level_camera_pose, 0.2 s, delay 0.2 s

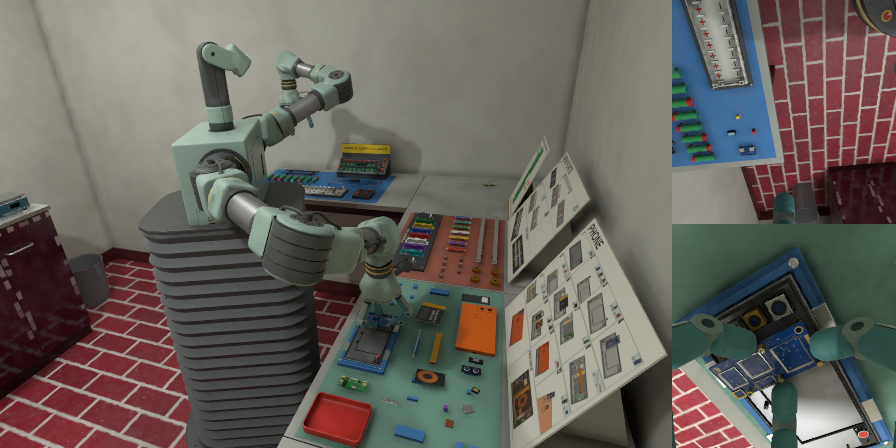R 71 621 788, 4 99 10, 16 9 -98, 38, tips 0 -28 132, 23 13 132, -23 14 132. L -191 327 1656, 0 100 0, 4 0 -100, 142, tips 0 82 147, 71 -41 147, -71 -41 147. Base. Camera 1450, -3 42 91, 100 6 0
R518655447504599510516509402038t500500500i500500500m500500500 L452582664500600500504500400142t500500500i500500500m500500500 B500500500

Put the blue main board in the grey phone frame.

R518657447504600509516508402035t500501500i499500500m502498499
